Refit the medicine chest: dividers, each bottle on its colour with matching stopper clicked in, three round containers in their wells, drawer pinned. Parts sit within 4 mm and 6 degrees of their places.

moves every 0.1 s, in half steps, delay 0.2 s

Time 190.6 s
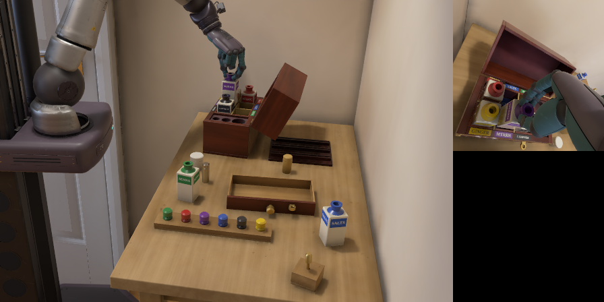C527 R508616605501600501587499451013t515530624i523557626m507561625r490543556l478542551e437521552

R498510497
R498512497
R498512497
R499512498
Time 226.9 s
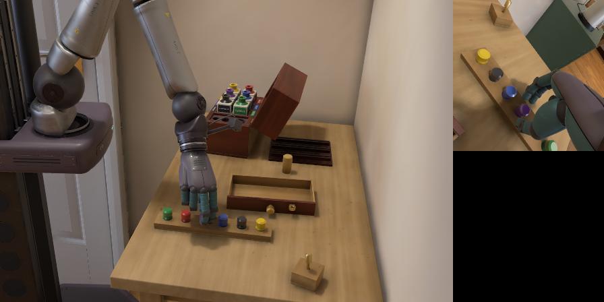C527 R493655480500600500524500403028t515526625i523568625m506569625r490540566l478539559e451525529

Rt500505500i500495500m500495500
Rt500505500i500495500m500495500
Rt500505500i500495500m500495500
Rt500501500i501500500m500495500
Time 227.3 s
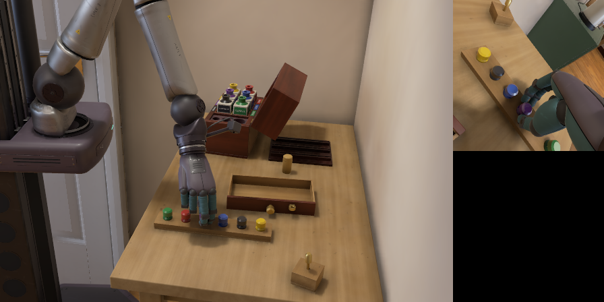C527 R493656480501600500524500403018t515530625i523564626m506564625r490540566l478539559e451525530

Rt501505498i500498499m500499499
R500500500t501510497i499496498m500497498r500500498l501500499
Rt501513496i499495498m500497498r500500497l501500497
Rt501511497m500496498
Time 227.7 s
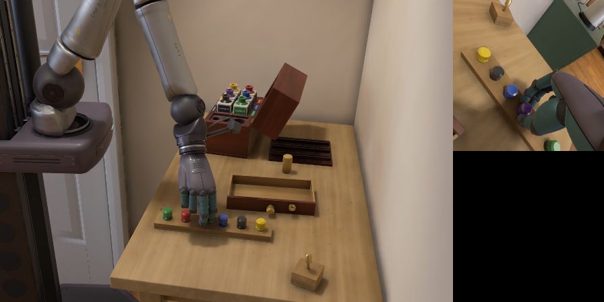C527 R493656480501600500524500403016t515532624i524563625m506562625r490540566l479539559e451525530

R497496499r500500497l501500497
R497488499i499494499m500495498r500500497l501500498
R497478499t501511497l500500498
R497470499r500500497l500500498
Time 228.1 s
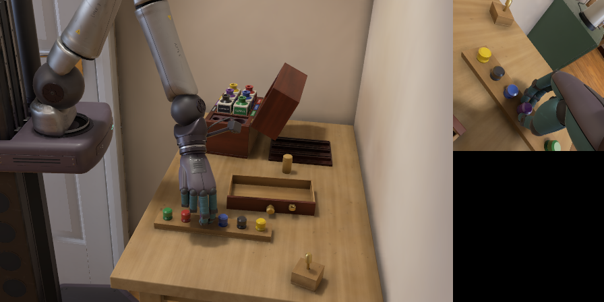C527 R493655480501600500524500403015t515532624i524563625m507562625r490540562l479539556e451525529

R499470498l500500498
R499478498r500501497l500501498
Rt501512496i499494498l500501498
Rr500501498
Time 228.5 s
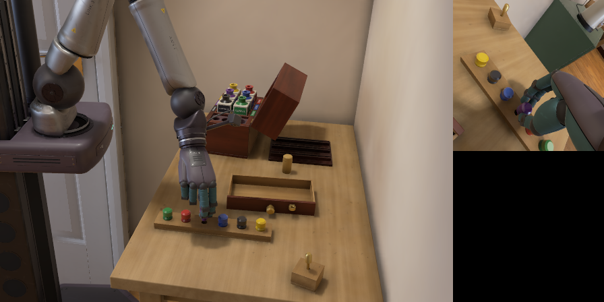C527 R493650480501600500524500403015t515532624i524562626m507562625r490540559l479540553e446522528

Rm499494498r500501499l500501499
Rr500501499l500501499
Rt501513497i499493498
R498490508t501513496r499501499
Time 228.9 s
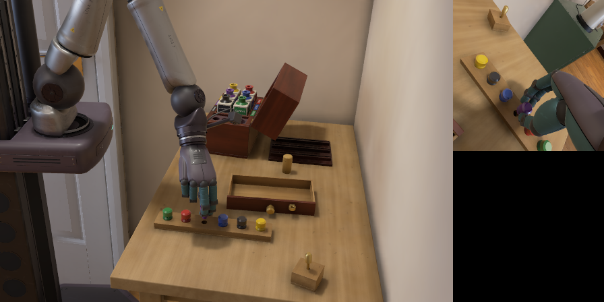C527 R493650480501600500524500403014t515533624i524562625m506562625r490541557l478541551e446522528

R500472522r499501499
R503454550t501514496
R507446581r500501499
R510448605500498500500
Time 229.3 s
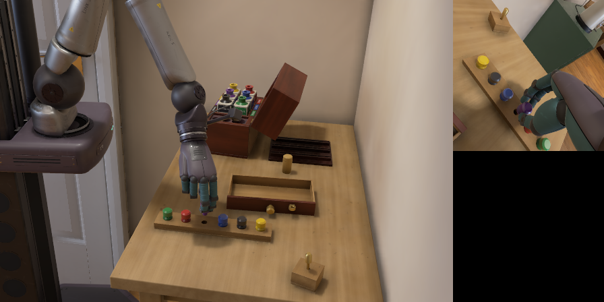C527 R494646483501600500524500403014t515533624i524562625m506562625r490542556l478542551e441520529

R511456618
R512460623499498498500
R511464626
R511466626
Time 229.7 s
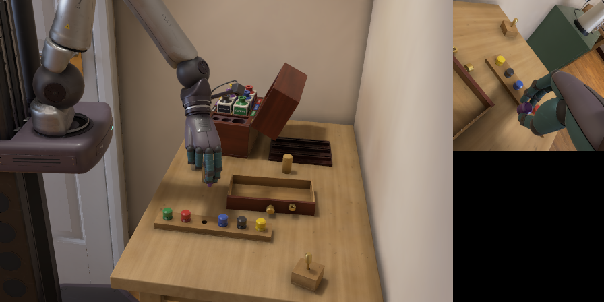C527 R496638503501600500525499403014t515533624i524562625m506562625r490543556l478542551e432516533

R511468626500498500500
R511468626
R511468626500498500500
R511468626
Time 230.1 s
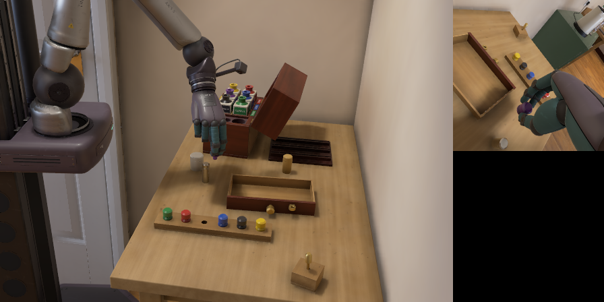C527 R499632525502600499526498403014t515533624i524562625m506562625r490543556l478542551e430516537

R510468624
R510466624500498500500e522510527
R510466624e524514530
R510466624499498498500e526516533
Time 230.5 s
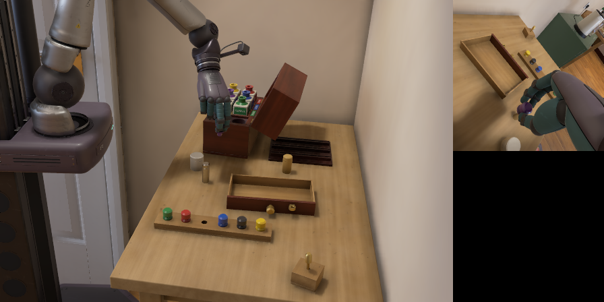C527 R501627547502600498526498404014t515533624i524562625m506562625r490543556l478542551e432517541

R510466624
R508464625
R510462624
R510464624500498500500
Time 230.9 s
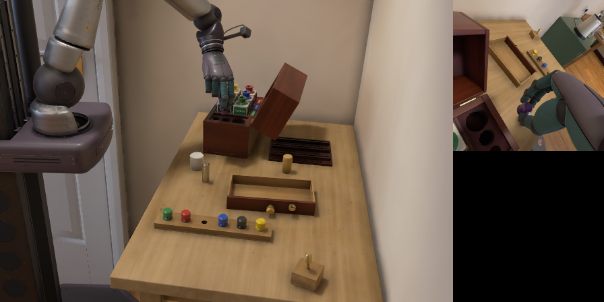C527 R503621569503600497527497404014t515533624i524562625m506562625r490543556l478542551e436520548

R510466624
R509474622499498498500
R508486621
R505504601
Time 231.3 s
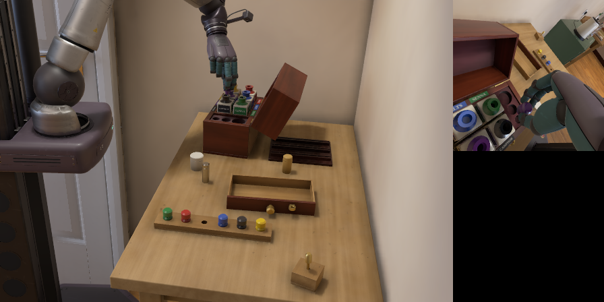C527 R505615591503600497528496404014t515533624i524562625m506562625r490543556l478542551e442526558

R503524569
R501530535
hold
R498508501
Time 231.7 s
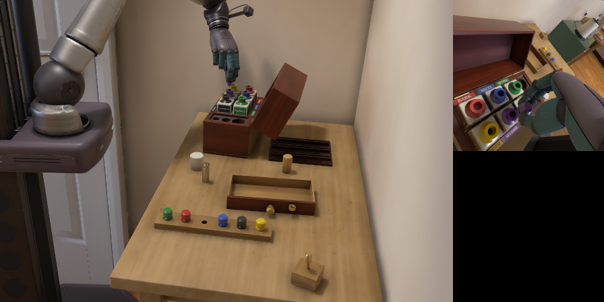C527 R506618606503600496528496404014t515533624i524562625m506562625r490543556l478542551e446533567

R499500498502498499500
Rt500513496i499492498m500493497
hold
R498500497
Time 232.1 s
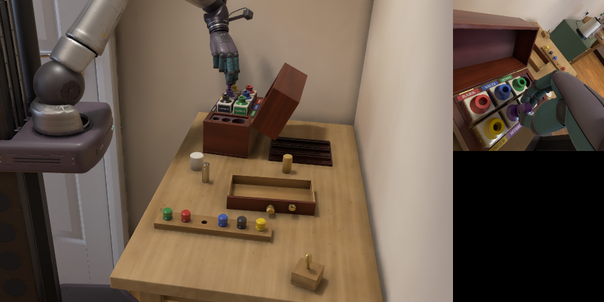C527 R507619606503600497529496404014t514533624i524562626m506562625r490543556l478542551e446533568

R500502496
R503506493
R504508495503502501500
R501510497
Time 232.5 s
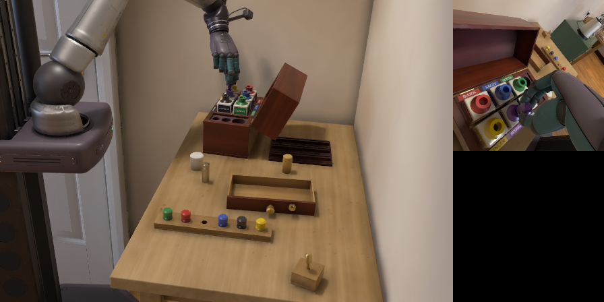C527 R507619606503600497529496404014t514533624i524562626m506562625r490543556l478542551e446533568

R499510498
R496510498500500500500
R498510497
R499508498
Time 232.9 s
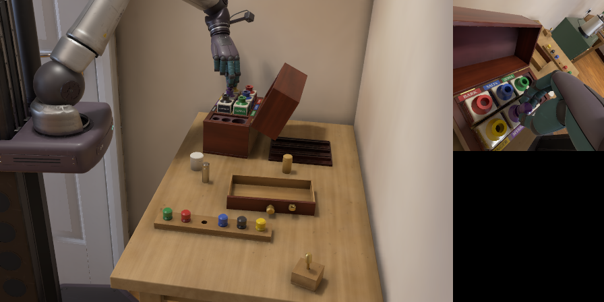C527 R507622606503600498528497404014t514533624i524562626m506562625r490543556l478542551e447534568

R499506498
hold
hold
Rt501507499i499496499m500497499
Rt501500500i500500501m500499500
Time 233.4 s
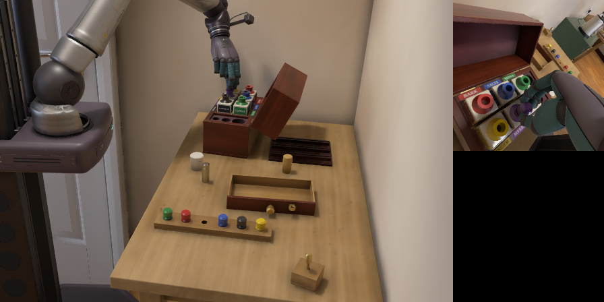C527 R507622606503600498528497404014t514533624i524562626m506562625r490543556l478542551e447534568

Rt500498500i500502500m500502500
Rt500496500i500504500m500504500
Rt500495500i500506499m500506500r500499502l500499501
Rt501496500m500506500r500498506l501497503
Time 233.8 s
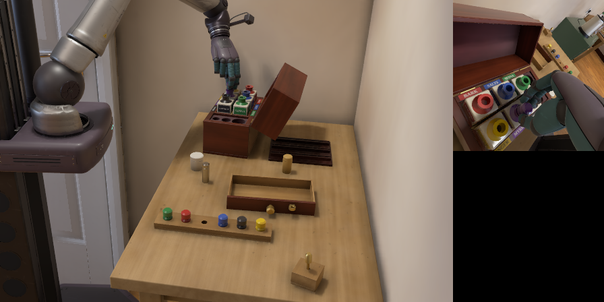C527 R507623606503600498528497404020t514529625i524565626m506565625r490543556l478542551e447534568

Ri500502500m500502500r500499504l501498505
Rm500499500r500499503
Rr500499505l500500502
Rl500500502
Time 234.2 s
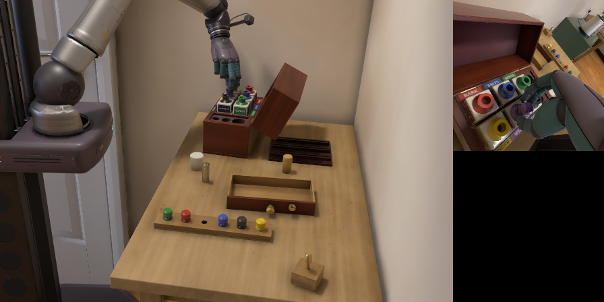C527 R507623606503600498528497404027t515526625i524568626m506569625r490541561l479539555e447534568

Rr500500504
Rl501500502
hold
Rr500500501l500500502
hold
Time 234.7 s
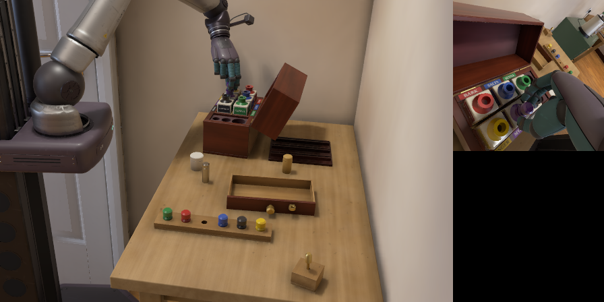C527 R507623606503600498528497404026t515526625i524568626m506567625r490540566l478539559e447534568

Rl500500501
R498486497t500490500i499510500m500510500
R497464495
R492448477500502500500e488478474
R483448447500508500500e481464455
R475466412500512500500
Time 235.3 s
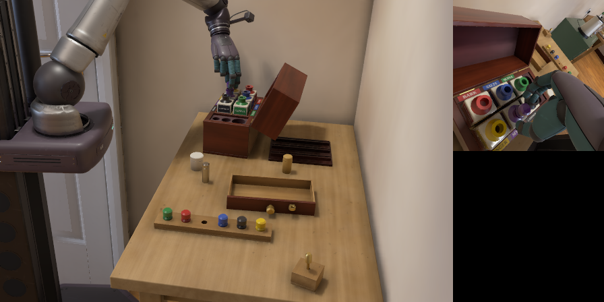C527 R507618605503600498528497404044t514517625i523577626m506577625r490540566l478539559e446532567

R469490387503516501500
R466512375503518501500
R465528373501520502500
R463536374501520502500
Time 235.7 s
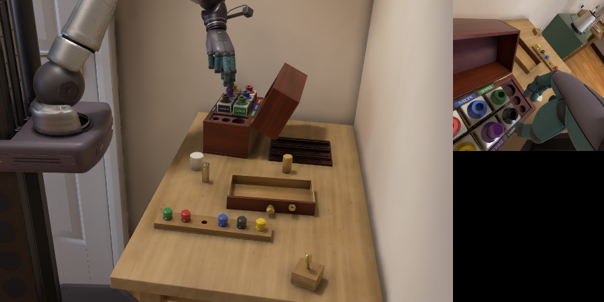C527 R502615588503600499520498402046t514516625i523578626m506577625r490540566l479539559e440524556

R463538374501520502500
R465538373501518502500
R465538373501518502500
R465538373501516502500
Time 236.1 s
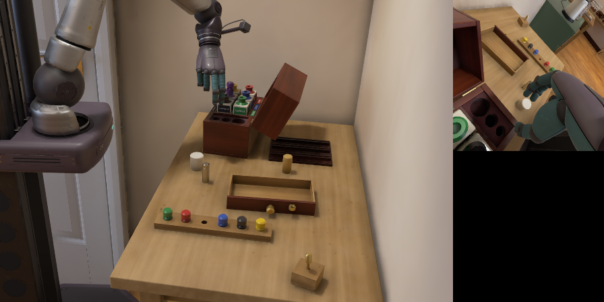C527 R496623563502600500507499400046t514516625i523578626m506577625r490540566l479539559e435520547

R463536374501514502500
R462534373498512501500
R462532373498510501500
R462530373500510500500
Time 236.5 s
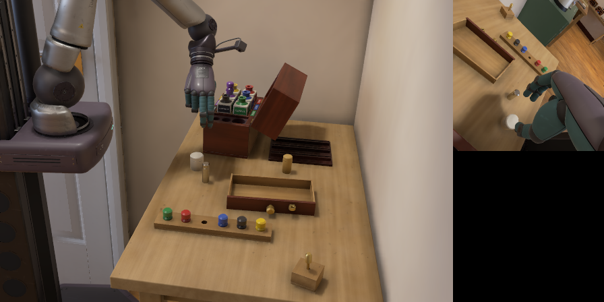C527 R490629544501600500499500400046t514516625i523578626m506577625r490540566l479539559e431517541

R461528371500510500500
R462526370500508500500
R462526370
R462526373500504500500
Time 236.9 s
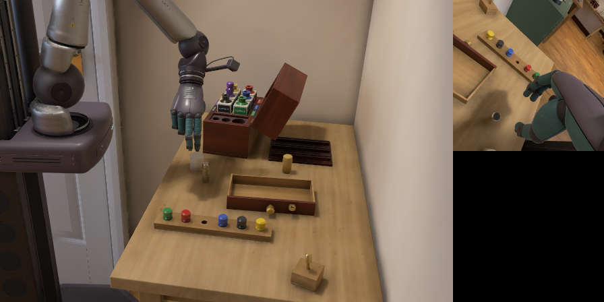C527 R484634522501600500494500400046t515516625i523578626m506577625r490540566l479539559e427515536

R462528373500504500500
R461532375500504500500
R461538375498504501500
R466542391498504501500e543512478
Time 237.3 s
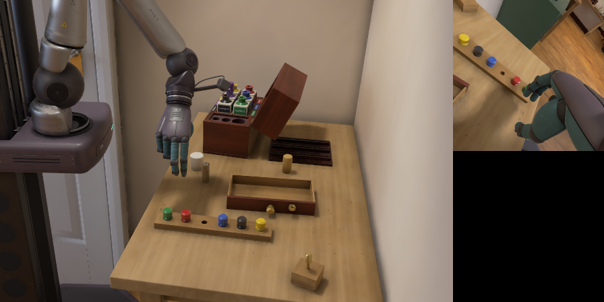C527 R478639500501600501491501400046t515516625i523578626m506577625r490540566l479539559e427515532

R475548416
R484540449
R491524475
hold
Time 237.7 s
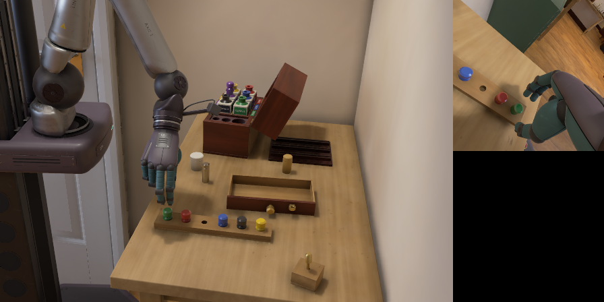C527 R473647484500600500490500401046t515516625i523578626m506577625r490540566l479539559e435518529

hold
hold
R500516500t500506500i500494500m500495500
R498530501
